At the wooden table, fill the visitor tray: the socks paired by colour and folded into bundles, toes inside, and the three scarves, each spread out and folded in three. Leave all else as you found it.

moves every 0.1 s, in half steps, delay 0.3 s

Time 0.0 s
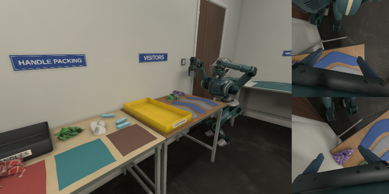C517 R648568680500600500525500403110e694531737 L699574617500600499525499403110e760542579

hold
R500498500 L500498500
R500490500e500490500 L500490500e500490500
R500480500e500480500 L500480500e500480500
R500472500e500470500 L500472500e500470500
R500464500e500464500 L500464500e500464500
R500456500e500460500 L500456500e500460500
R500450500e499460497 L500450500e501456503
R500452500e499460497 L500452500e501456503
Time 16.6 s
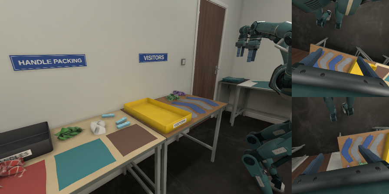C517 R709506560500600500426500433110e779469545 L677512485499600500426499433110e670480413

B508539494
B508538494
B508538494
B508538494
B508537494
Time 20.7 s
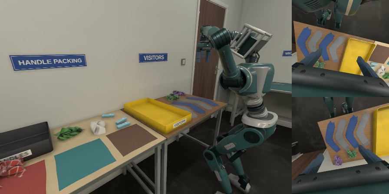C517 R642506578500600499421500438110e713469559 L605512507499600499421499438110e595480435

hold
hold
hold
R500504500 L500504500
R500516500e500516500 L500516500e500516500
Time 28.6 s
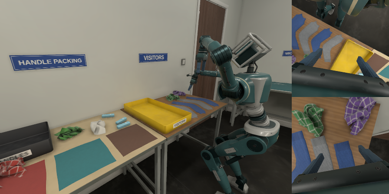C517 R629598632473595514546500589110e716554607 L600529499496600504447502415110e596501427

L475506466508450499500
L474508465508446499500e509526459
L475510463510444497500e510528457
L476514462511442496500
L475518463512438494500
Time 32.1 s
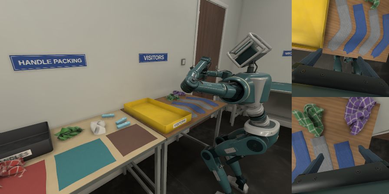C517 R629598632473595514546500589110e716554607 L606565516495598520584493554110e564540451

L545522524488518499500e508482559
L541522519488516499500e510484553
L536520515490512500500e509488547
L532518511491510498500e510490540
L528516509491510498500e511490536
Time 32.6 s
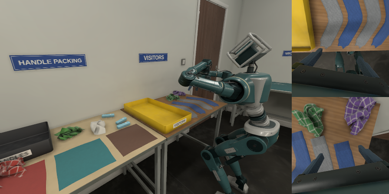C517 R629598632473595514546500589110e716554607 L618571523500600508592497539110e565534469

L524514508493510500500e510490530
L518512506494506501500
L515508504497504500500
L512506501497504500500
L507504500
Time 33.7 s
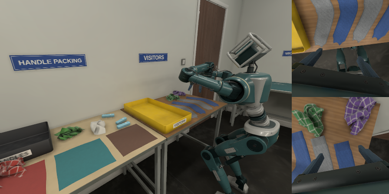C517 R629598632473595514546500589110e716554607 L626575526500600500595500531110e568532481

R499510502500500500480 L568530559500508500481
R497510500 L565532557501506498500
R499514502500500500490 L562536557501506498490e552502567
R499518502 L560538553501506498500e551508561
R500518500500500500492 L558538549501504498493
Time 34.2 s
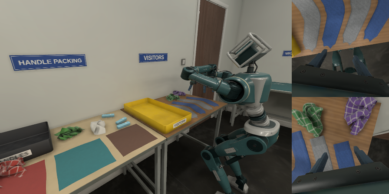C517 R629600633473595514546500589076e716555607 L642582541499600499597501525076e580532504

R500518500 L555542547501504498500
R499520502500500500494 L552542544501504498494
R499520502 L549544542
R499522502500500500496 L547544538503502500496
R499524502 L545544534
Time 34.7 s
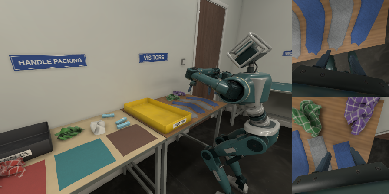C517 R628605633473595514546500589054e716557607 L658594556500600499598500520054e594536520

R499524502500500500497 L541546531500502500496
R499524502 L538550529
R499528502 L535552527
R499534502 L532554524
R499534502 L528552519
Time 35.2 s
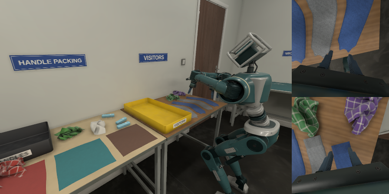C517 R628611633473595514546500589047e715560607 L670608566500600499598500519046e607543529

R499520502 L516532512
R499506502 L505510504
hold
hold
hold
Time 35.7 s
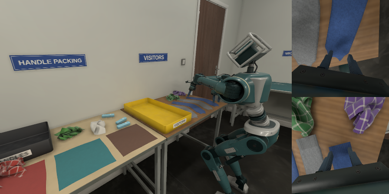C517 R628618634473595514546500589047e715563607 L675618570500600500598501519046e613549533

hold
R501510498 L499510502
R501518498 L499520504
R503522500 L499524504
R503522500 L500522503
R502524497 L499522504
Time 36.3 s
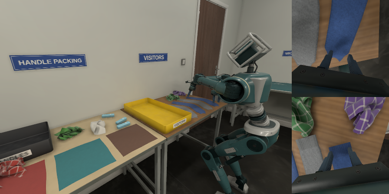C517 R628619634473595514545500589047e715564606 L675619570499600500598501519046e613550533

R501522498 L499520504
R502512501502500501497 L500512503
R501508498500500500500 L500508500501500498497
L500508500501500498508
hold
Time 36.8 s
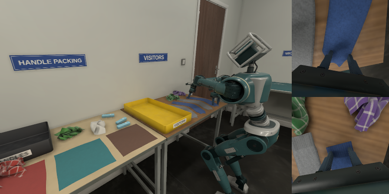C517 R628624633473595514545500589047e716566606 L675624571499600500598501519047e614553533

L502508501
hold
hold
hold
hold
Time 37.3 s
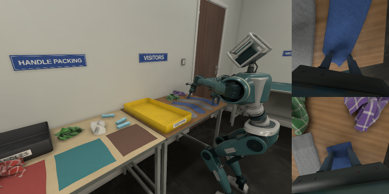C517 R628624633472595515546500589044e716566606 L675624571499600500598501519045e614553533

hold
R502508501498500499490 L500508500500500497490
R502508501498500499490 L500508500500500497490
R500508500500500500490 L502508501498500499490
R500508500500500500490 L503508500498500499490
R500508500498500499490 L503508500500500497490
R500508500498500499490 L500508500500500497490
R501508498498500499490 L500508500501500498490
R503508500500500500493 L503508500500500500492
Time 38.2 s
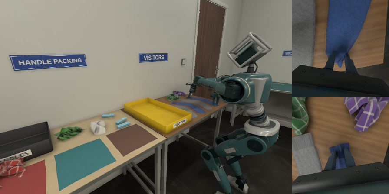C517 R628624633472595514545500589019e716566606 L675624572499600500598501519023e614553533

L503508500498502499493
hold
hold
hold
hold
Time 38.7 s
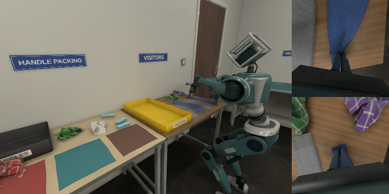C517 R628624633472595515545500589007e716566606 L675624572499600500598501518005e614553533

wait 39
R502486501 L500486500
R502464501 L500464500
R500448500500500500495 L500450500
R500446497 L498448499
R501448498 L497448500
R500446500 L500444500
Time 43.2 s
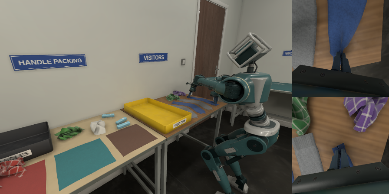C517 R629619633472595514545500589006e716563607 L675619572500600500598500518004e613550533

R497440498 L497442498
R493436492 L492438497
R488434489 L488434493
R485434486 L483434490
R481442485 L478442486
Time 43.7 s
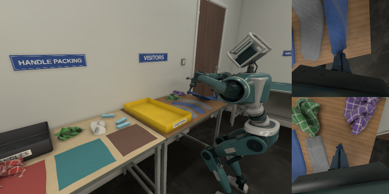C517 R628603633472595514545500589004e716556607 L674603571500600500598500518004e612542531

R478452483 L475454483
R473464479 L473466479
R468476476502500504500 L468474476
R462482471502500507500 L461482473500500503500
R455484466504500508500 L456484469
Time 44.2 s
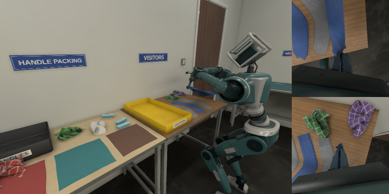C517 R622587628472595514545500589004e709549605 L668587567501600500598499518004e606534526

R452488464 L453488467
R454492465502500504500 L451492465
R457498467 L455498466
R459502469 L459502469
R457504467 L459504469
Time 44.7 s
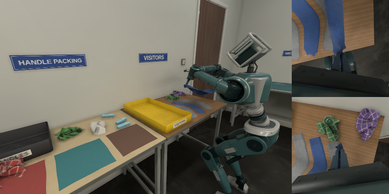C517 R612583620468593517546500589004e701547602 L658583559500600501598500518004e594532518

R457506467502500501500 L456506469
R457510470 L459510469
R461512473 L462512471
R476508482 L476508482
L492504494
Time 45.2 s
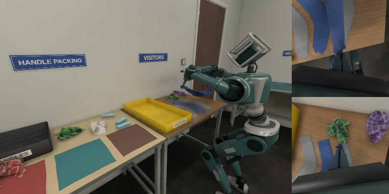C517 R599584610467593517546500589004e691547597 L645584549500600500598500518004e583534508

R500500500
hold
hold
hold
hold
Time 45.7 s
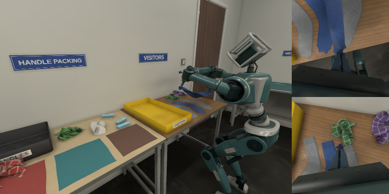C517 R596585608466593517546500589004e688547596 L642585546500600500598500518004e580535506

hold
hold
hold
hold
hold
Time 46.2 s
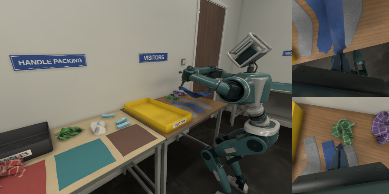C517 R596585608467593517546500589004e688547596 L642585546500600500598500518004e580535506

hold
R497516498 L495516496
R494532495 L492532494
R488540493 L490538493
R486538492 L489536492
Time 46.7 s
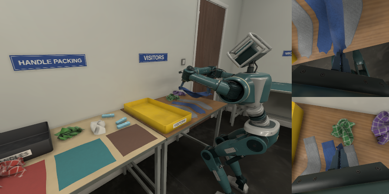C517 R596585608466593517546500589004e688548596 L642586546500600500598500518004e580536505

R486538489 L486536489
R486538489 L486536489
R483538490 L484538488
R480538487 L481536485
R478538483 L478536483
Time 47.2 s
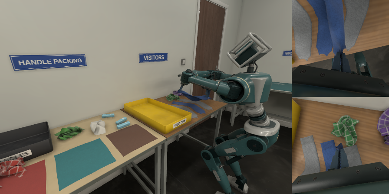C517 R592596605467593517546500589004e685553594 L639596544500600500598500518004e576541503

R475536481 L476536482
R473538482 L475538481
R472538481 L473538479
R471538478 L471538478501498498500
R471536475 L470538477
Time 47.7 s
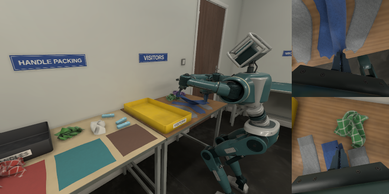C517 R586606601467593517546500589004e679558590 L633606539500600500598500518004e571547497

R471536478 L470538480500500500500
R475536481 L475538483
R481534485 L481536485
R487530490 L487530490
R494518495 L494518495
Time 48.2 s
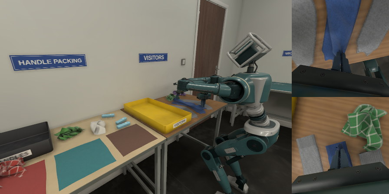C517 R578618594467593517546500589004e671563582 L624618532500600500598500519004e566554487

hold
hold
R500500500
R500502500498500499510 L500500500500500500504
R500504500498500499504 L500502500
R500504500500500500508 L500504500500500500509
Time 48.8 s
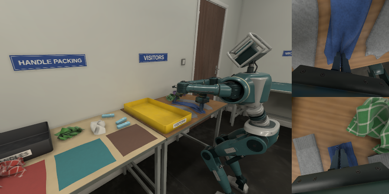C517 R576622593466593518546500589004e669565579 L623623531500600500598500519004e566556485

R500504500 L500504500
hold
hold
R500500500500500500513 L500500500500500500514
hold
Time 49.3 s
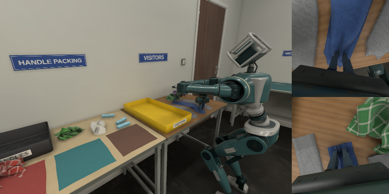C517 R576623593467593517546500589016e669566579 L623623531500600500598500519016e566556485

hold
hold
R500500500500500500512 L500500500500500500511
Le500492500
hold
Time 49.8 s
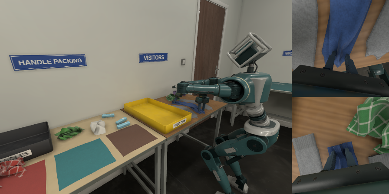C517 R576623593467593517545500589029e669566579 L623623531500600500598500519030e566556485

hold
R499498502500500500505 L500500500500500500505
hold
hold
hold
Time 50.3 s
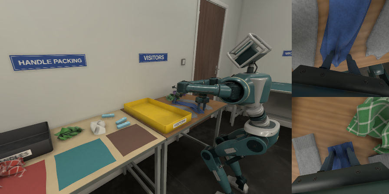C517 R576623593467593517546500589046e669566579 L623623531500600500598500519046e566555485

R500496500 L500496500500500500503
R501486498 L500488500
R503472500500500500509 L500478500500500500506
R503454500 L500464500
R504450498 L500462500
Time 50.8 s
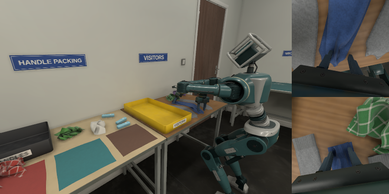C517 R576621593467593517546500589046e669565579 L623621531500600500598500519053e566555485

R501470498 L500478500
hold
hold
L500500500
hold
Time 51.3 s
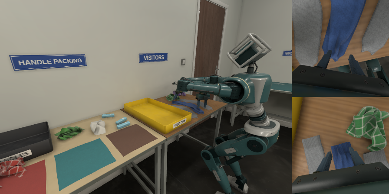C517 R577613593467593517546500589055e670561580 L623615531500600500598500519055e566552484

hold
R513474502500500500494 L510478503500500500494
R527446508500500500489 L521456509500500500489
R536438515 L530452513
R538450516500500500495 L534458515500500500496
R540464517 L537468518
R541474521 L540478520
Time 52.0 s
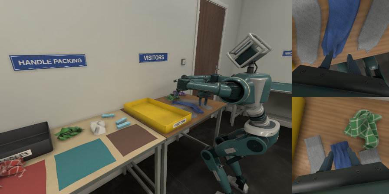C517 R582604595467593517546500589044e675556586 L627608533500600500598500519044e567548488

R545488527498500499500 L543490523
R550498530498500499496 L546498525500500500496
R555500534498500496500 L550500530
R559500538e553496530 L556500535
R563500540498500496500e558494529 L561500539498500499500
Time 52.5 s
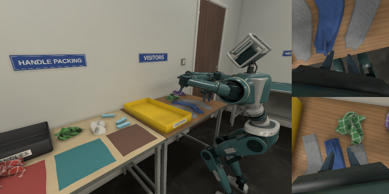C517 R594598601467593517546500589036e686554595 L638603539500600500598500519036e574544501

R566500545496500495497 L564500541498500499497
R571500549496500495500 L567500544
R576500552496500492500 L572500547
R579500558496500492500 L577500551
R575500557496500492500 L575500550
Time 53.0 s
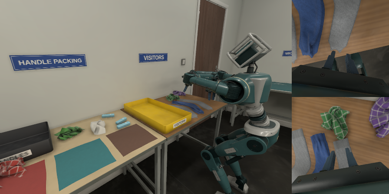C517 R611598613470594515546500589033e702553603 L655603551500600499598500519033e589544517

R549502535 L547500531
L514500511
hold
hold
hold
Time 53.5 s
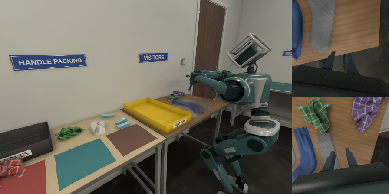C517 R626598624475596512546500589033e713554606 L669603561500600499598500519033e603544527

B500504500
B501511500
B503518499
B505524499
B505528499
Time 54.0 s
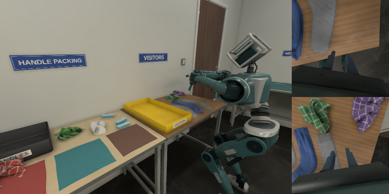C517 R624598622475596513546500589033e711554605 L666603559500600500598500519033e601544526

B505531499
B506533498
B506532498
B505530499
B505526499
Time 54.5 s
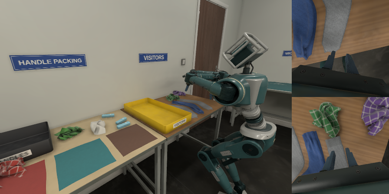C517 R611598616476596513546500589033e698554598 L654603552500600500598500518033e587544519

L501500498 B504520499
B503514500
B501507500
hold
hold
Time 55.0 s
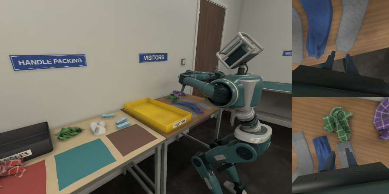C517 R600598610476596513546500589033e686553592 L642603546500600500598500518033e576544513

hold
R500500500
hold
hold
R505532506 L512522507
R510564510500500500497 L524544515500500500497
